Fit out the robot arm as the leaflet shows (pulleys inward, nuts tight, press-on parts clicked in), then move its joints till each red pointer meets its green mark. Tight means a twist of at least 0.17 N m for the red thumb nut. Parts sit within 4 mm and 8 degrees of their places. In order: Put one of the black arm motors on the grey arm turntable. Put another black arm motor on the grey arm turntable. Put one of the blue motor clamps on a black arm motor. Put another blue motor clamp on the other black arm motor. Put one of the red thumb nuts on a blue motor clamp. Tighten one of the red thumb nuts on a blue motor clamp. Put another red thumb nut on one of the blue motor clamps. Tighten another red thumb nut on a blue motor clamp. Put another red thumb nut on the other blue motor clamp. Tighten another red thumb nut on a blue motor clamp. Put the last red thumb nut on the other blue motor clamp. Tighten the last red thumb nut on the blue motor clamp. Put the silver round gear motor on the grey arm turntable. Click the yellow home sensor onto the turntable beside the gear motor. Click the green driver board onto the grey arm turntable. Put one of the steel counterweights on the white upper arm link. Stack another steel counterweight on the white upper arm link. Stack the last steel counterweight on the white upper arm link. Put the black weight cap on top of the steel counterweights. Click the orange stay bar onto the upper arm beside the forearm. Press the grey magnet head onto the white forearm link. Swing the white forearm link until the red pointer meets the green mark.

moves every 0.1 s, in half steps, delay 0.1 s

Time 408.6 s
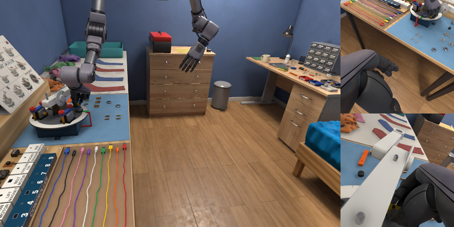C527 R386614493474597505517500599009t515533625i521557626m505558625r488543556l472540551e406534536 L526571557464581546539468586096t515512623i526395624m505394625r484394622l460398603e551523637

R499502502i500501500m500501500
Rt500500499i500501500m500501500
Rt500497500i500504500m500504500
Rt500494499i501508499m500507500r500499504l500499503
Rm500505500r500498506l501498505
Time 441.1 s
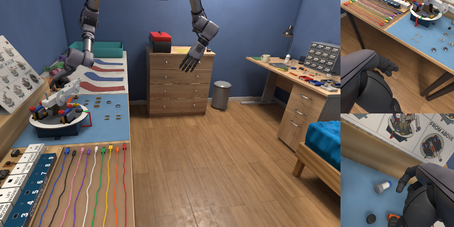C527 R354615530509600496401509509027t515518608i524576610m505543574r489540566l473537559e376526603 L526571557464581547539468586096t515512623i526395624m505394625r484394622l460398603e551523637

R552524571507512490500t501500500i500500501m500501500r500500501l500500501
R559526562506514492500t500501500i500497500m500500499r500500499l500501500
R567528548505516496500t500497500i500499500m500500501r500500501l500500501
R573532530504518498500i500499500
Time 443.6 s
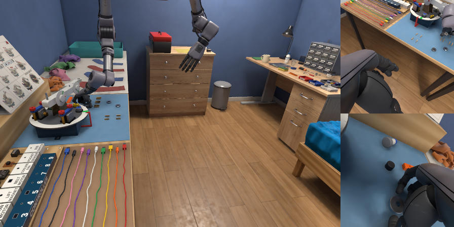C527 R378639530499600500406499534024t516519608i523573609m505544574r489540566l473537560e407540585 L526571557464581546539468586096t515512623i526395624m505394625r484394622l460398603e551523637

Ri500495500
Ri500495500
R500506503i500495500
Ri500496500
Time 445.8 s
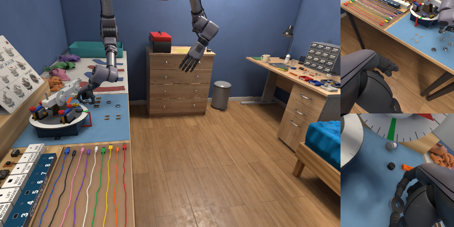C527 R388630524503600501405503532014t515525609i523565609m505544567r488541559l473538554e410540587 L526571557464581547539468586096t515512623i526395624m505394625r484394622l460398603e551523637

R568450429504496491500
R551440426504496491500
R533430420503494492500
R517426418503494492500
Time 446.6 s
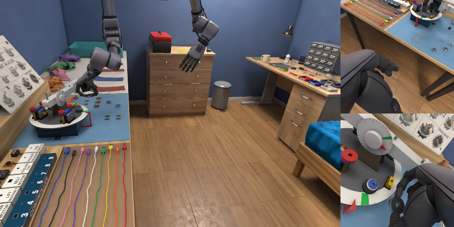C527 R402602490513599507404511525014t515525609i523565609m505544567r488541559l473538554e420541563 L526571557464581546539468586096t515512623i526395624m505394625r484394622l460398603e551523637

R462440411500496503500
R457446410499496504500
R449454412498494506500
R438458413496494509500
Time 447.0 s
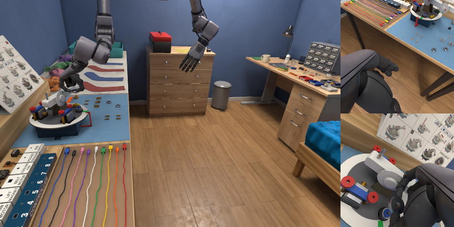C527 R394589470511599507403509522014t515525609i523565609m505544567r488541559l473538554e415538545 L526571557464581546539468586096t515512623i526395624m505394625r484394622l460398603e551523637

R426470432494494511500
R414484461493492512500
R422498487494494511500
R450514500495496506500
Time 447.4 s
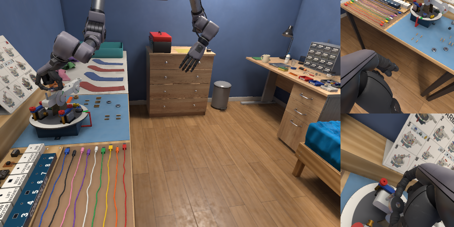C527 R379584457503600504401502517014t515525609i523565609m505544567r488541559l473538554e406533533 L526571557464581546539468586096t515512623i526395624m505394625r484394622l460398603e551523637

R475518504
hold
R497502500499500502500
R500500500
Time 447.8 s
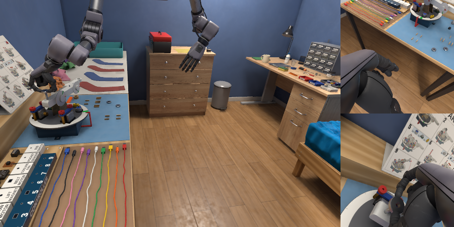C527 R371586457500600502401500515014t515525609i523565609m505544567r488541559l473538554e402533534 L526571557464581546539468586096t515512623i526395624m505394625r484394622l460398603e551523637

hold
R500500500502500501500
R502504497506498499500
R502504497507498498500
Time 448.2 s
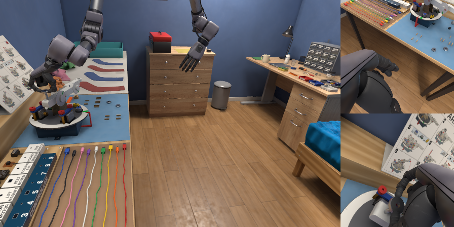C527 R371586458500600503401499515014t515525609i523565609m505544567r488541559l473538554e402533534 L526571557464581547539468586096t515512623i526395624m505394625r484394622l460398603e551523637

R500500497504500501500
R498502499
R500506500
R500508500
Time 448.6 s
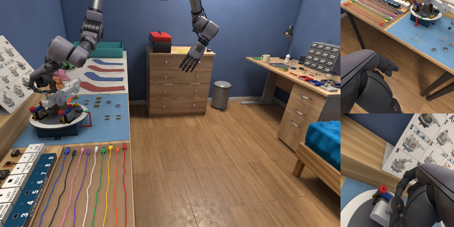C527 R371587457500600506401499515014t515525609i523565609m505544567r488541559l473538554e403532532 L526571557464581546539468586096t515512623i526395624m505394625r484394622l460398603e551523637

R500510500
R500512500
R500514500
R500516500
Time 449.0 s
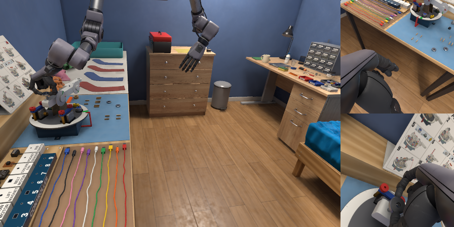C527 R371590457500600506401499515014t515525609i522565609m505544567r488541559l473538554e403532532 L526571557464581546539468586096t515512623i526395624m505394625r484394622l460398603e551523637

R500518500t502503499i500497500m500500499r500501499l500501499
R500518500
R500518500
R500514500
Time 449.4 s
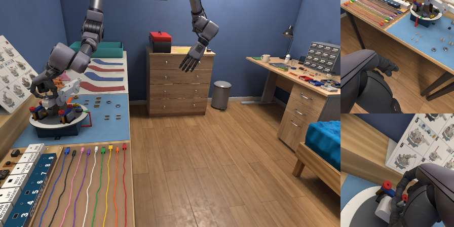C527 R371593457500600506401499515014t516525609i522565610m505544566r488542559l473539553e404532532 L526571557464581546539468586096t515512623i526395624m505394625r484394622l460398603e551523637

R500510500
hold
R501506498
hold
hold
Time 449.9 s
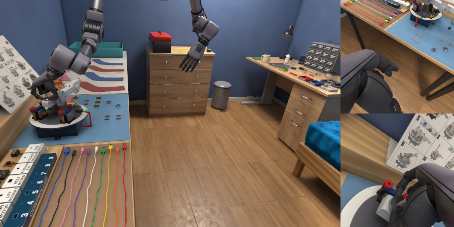C527 R371595457500600506401499515014t516525608i522564610m505544564r488542558l472539553e404532531 L526571557464581547539468586096t515512623i526395624m505394625r484394622l460398603e551523637

Rt500501499i500499499m500500501
Rt500500501i500499500
Rt500499500i500501500
Rt500499500m500500501
Rt500499500i500501500
Rt500498500i500502500
R501504498t500494501i500505500
Rt500494500i500506500m500500503r500499504l500499503
Rt500497500m500497507r500499505l500499504
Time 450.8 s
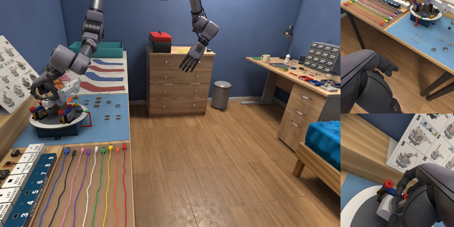C527 R371595458500600505401499515022t516520609i523569610m505545563r488542559l473539553e404532532 L526571557464581547539468586096t515512623i526395624m505394625r484394622l460398603e551523637

R501504498501500498500t500501499i500502499m500499508r500499505l500499504
R501494498t500503499m500499513r500499504l500499503
R501474498t500502500m500501513l500499502
R501458498m500502510l500500502
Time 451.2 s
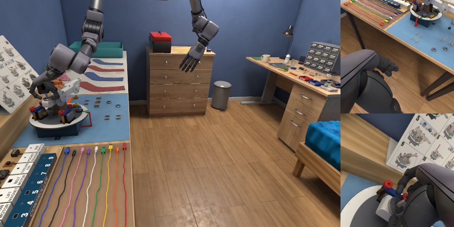C527 R371594457500600505401500515022t516520608i523572609m505543573r489540565l473538558e404532532 L526571557464581547539468586096t515512623i526395624m505394625r484394622l460398603e551523637

R498454499m500501503r500500501l500500501
R500466500m500500497
hold
Rm500500496
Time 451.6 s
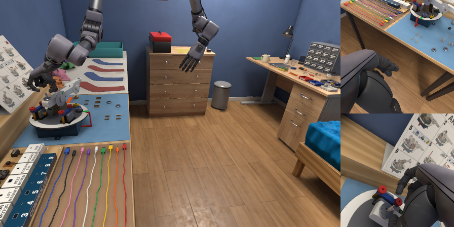C527 R371585457500600506401500515022t516521609i523572609m505544577r489540566l473538559e402532533 L526571557464581546539468586096t515512623i526395624m505394625r484394622l460398603e551523637

R500500500
Rm500500499
hold
R502500504500498500500t500499499i500502500
R514498521498482499500
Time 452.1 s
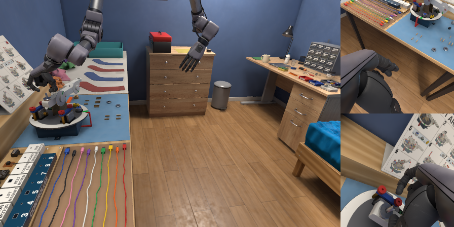C527 R371585457500600506401499515022t516521609i523572609m505544574r489540566l473538559e402532532 L526571557464581546539468586096t515512623i526395624m505394625r484394622l460398603e551523637

R530498543498464499500t500499500
R548500566497448498500
R558500576495436496500
R562504584497428498500
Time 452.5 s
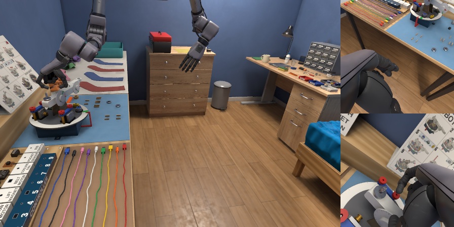C527 R379584468500600504401501483024t516520608i523574609m505544574r489540566l473538559e403538548 L526571557464581546539468586096t515512623i526395624m505394625r484394622l460398603e551523637

R563508580498428496500
R564512575498428496500
R562518571498430496500
R561522566498430496500
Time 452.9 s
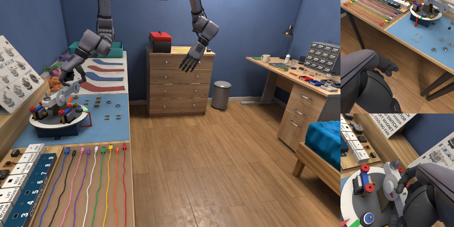C527 R393586485500600503424501435024t516520608i523574609m505544574r489540566l473538559e406541578 L526571557464581547539468586096t515512623i526395624m505394625r484394622l460398603e551523637

R559524562498428496500
R556528559500428497500
R552534557500428497500
R548538553501430496500
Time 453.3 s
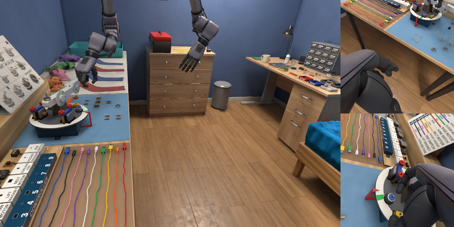C527 R405592498499600502469502405024t516520608i523574609m505544574r489540566l473538559e410536600 L526571557464581547539468586096t515512623i526395624m505394625r484394622l460398603e551523637

R544540555501428496500
R542544554498428496500
R539548554498430496500
R537554558500428497500
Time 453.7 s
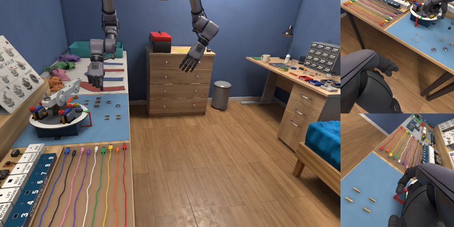C527 R414599509499600502515502401024t516520608i523574609m505544574r489540566l473538559e407532610 L526571557464581547539468586096t515512623i526395624m505394625r484394622l460398603e551523637

R535558556500428497500
R531564558500430497500
R530570563500430497500
R529572562500432497500
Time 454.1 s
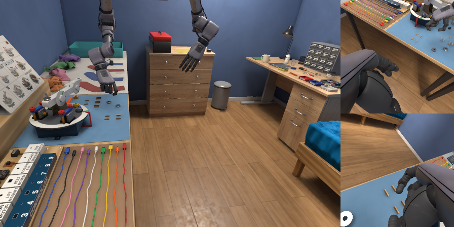C527 R421612521499600501564501423024t516520608i523574609m505544574r489540566l473538559e401530611 L526571557464581547539468586096t515512623i526395624m505394625r484394622l460398603e551523637

R525568556500436497500
R518558546501450496500
R513540530502468497500
R507522518501482498500
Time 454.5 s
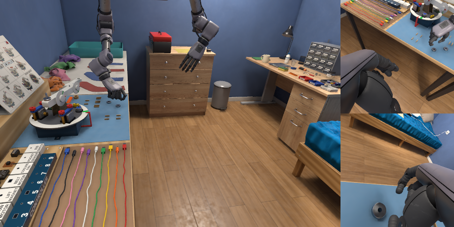C527 R427627534500600499593500462024t516520608i523574609m505544574r489540566l473538559e400532607 L526571557464581546539468586096t515512623i526395624m505394625r484394622l460398603e551523637

hold
hold
hold
R500518500
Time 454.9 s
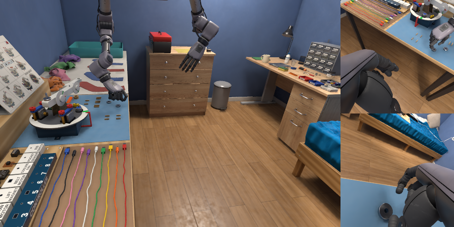C527 R427629536501600500594499467024t516520608i523574609m505544574r489540566l473538559e400533605 L526571557464581546539468586096t515512623i526395624m505394625r484394622l460398603e551523637

R497536500
R497538500
R500534500
R502526501
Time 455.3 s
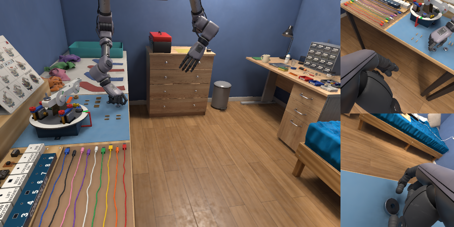C527 R427636536501600500594499467024t516520608i523574609m505544574r489540566l473538559e400534602 L526571557464581546539468586096t515512623i526395624m505394625r484394622l460398603e551523637

R500518500
R499510502
hold
Rt500504501i500497501
Rt500505501i500496501
hold
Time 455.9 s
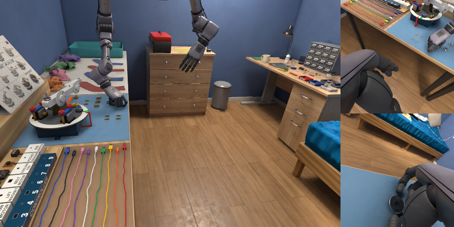C527 R427639536501600500594499467024t516520608i523574609m505544574r489540566l473538559e401535599 L526571557464581546539468586096t515512623i526395624m505394625r484394622l460398603e551523637

Ri500496500
Ri500496500
Ri500496500
Rt500498501i500496501
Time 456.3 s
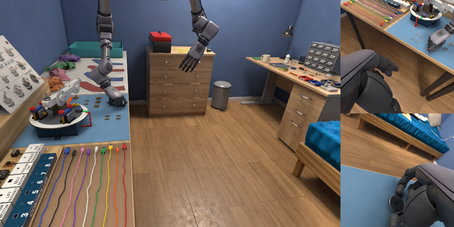C527 R427639536501600500594499467020t516522608i523570609m505544574r489540566l473538559e401535600 L526571557464581546539468586096t515512623i526395624m505394625r484394622l460398603e551523637

Ri500496501
Ri500496501
Ri500496501
Ri500496501
Ri500495500
Ri500495500
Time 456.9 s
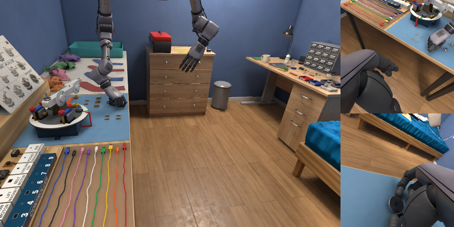C527 R427639535501600500594499467020t516520608i523566609m505544574r489540566l473538559e401535600 L526571557464581546539468586096t515512623i526395624m505394625r484394622l460398603e551523637

hold
Ri500496500
Rt500503500i500499500
Rt500504500i500498499m500500497r500500497l500500498
hold
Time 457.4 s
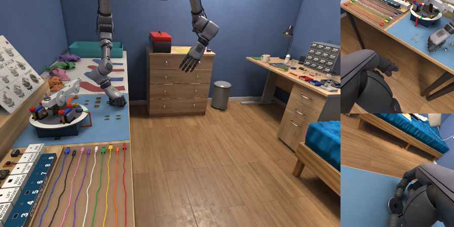C527 R427639535501600500594499467017t516521608i522562609m505544574r489540566l473538559e401535600 L526571557464581546539468586096t515512623i526395624m505394625r484394622l460398603e551523637

Ri500497499m500500497r500500497l500500497
R502506501m500500497r500500497
hold
Rm500500497r500500497l500501498
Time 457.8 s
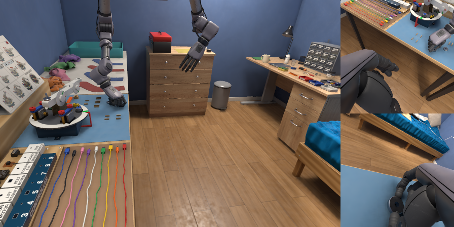C527 R427639536500600500594499467015t516523608i522564609m505544570r489540562l473538556e401535600 L526571557464581546539468586096t515512623i526395624m505394625r484394622l460398603e551523637

hold
R502502501
R502496501m500500498r500501499l500501499
R502480501
R500458500i500496499
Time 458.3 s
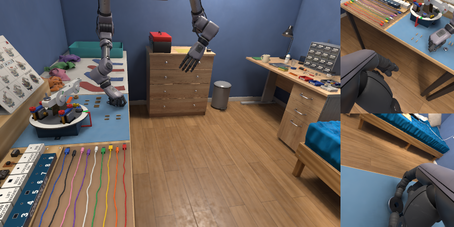C527 R427638536501600500594499467015t516523609i522563609m505544567r488541559l473539554e401535600 L526571557464581546539468586096t515512623i526395624m505394625r484394622l460398603e551523637

R492446487500502500500r500501500
R482442464503504500500
R470438440503508500500t500502499
R459436424502510501500
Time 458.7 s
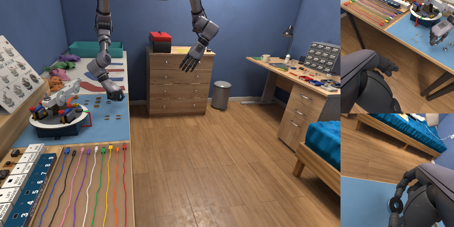C527 R425626531501600501594500465015t516523609i522563609m505544566r488542559l473539554e398533603 L526571557464581546539468586096t515512623i526395624m505394625r484394622l460398603e551523637

R453438420503510500500
R450440417501510498500
R447440418500510500500
R446442422502510501500
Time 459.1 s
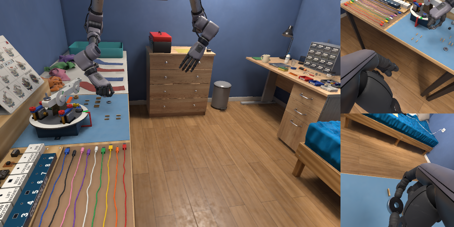C527 R414612513501600502591500458015t515524609i522563610m505544566r488542559l473539554e385533595 L526571557464581546539468586096t515512623i526395624m505394625r484394622l460398603e551523637

R446444419501510498500
R441446418500508500500
R442448421500508500500
R442450421500510500500
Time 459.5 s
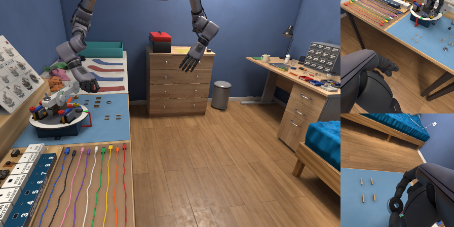C527 R402600495501600503588501452015t515524609i522563610m505544566r488542559l473539554e370529582 L526571557464581546539468586096t515512623i526395624m505394625r484394622l460398603e551523637

R438452419500510500500
R438454419500510500500
R436460419500510500500
R434462415499510502500
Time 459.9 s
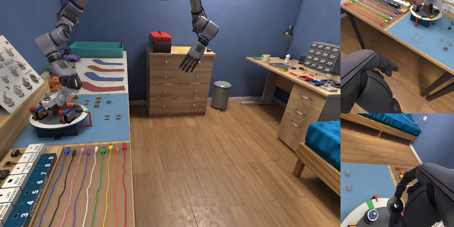C527 R388589477501600503584501445015t515524609i522563610m505544566r488542559l473539554e359523567 L526571557464581546539468586096t515512623i526395624m505394625r484394622l460398603e551523637

R435470416499510502500
R438482423499510502500
R448498439499508502500
R467512458499506502500
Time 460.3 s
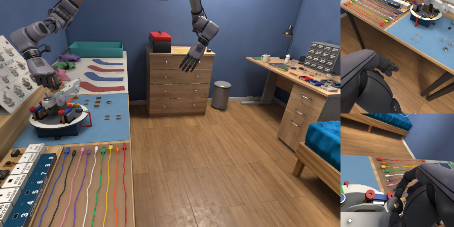C527 R374584460501600502579501439015t515524609i522563610m505544566r488542559l473539554e357519552 L526571557464581546539468586096t515512623i526395624m505394625r484394622l460398603e551523637

R486518479
R496512495
hold
hold
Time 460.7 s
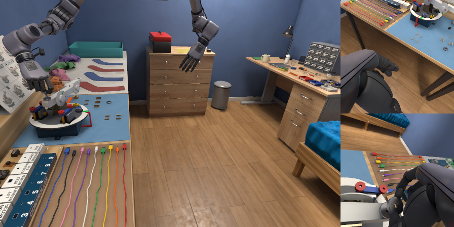C527 R371586456501600502578501438015t515524609i522563610m505544566r488542559l473539554e361520545 L526571557464581546539468586096t515512623i526395624m505394625r484394622l460398603e551523637

hold
R503500500
R504502498
hold
hold
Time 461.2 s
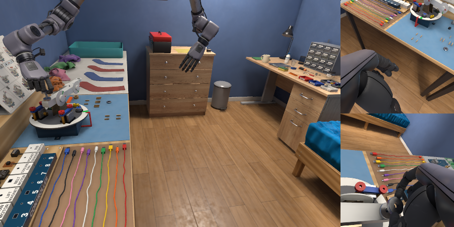C527 R372587455501600502578501438015t515524609i522563610m505544566r488542559l473539554e361520545 L526571557464581546539468586096t515512623i526395624m505394625r484394622l460398603e551523637

R500504500
R500508500
R500508500
R500508500
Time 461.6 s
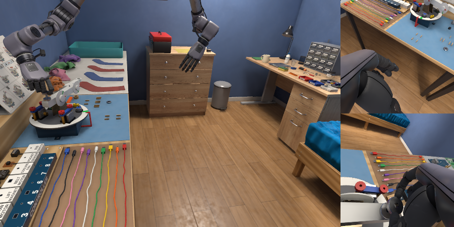C527 R372588455501600502578501438015t515524609i522563610m505544566r488542559l473539554e362520545 L526571557464581546539468586096t515512623i526395624m505394625r484394622l460398603e551523637

R500512500
R500516500
R500518500
R500516500
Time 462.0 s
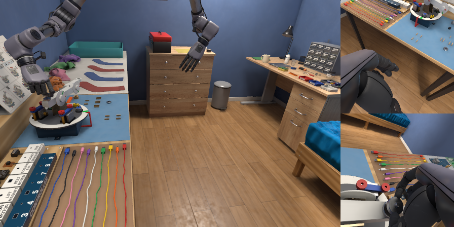C527 R372590455501600502578501438015t515524609i522563610m505544566r488542559l473539554e363521544 L526571557464581546539468586096t515512623i526395624m505394625r484394622l460398603e551523637

R500512500
R500508500
hold
hold
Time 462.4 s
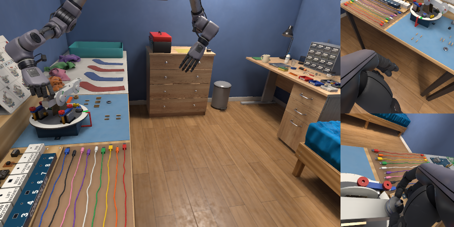C527 R372593455501600502578501438015t516524608i522563609m505544566r488542559l473539554e365522544 L526571557464581546539468586096t515512623i526395624m505394625r484394622l460398603e551523637

hold
Rt501501500i500498500
Rt500499500i500499500
Ri500501500
hold
Rt500499500i500501500
Rt500498500i500501500
Rt500494501i501505500
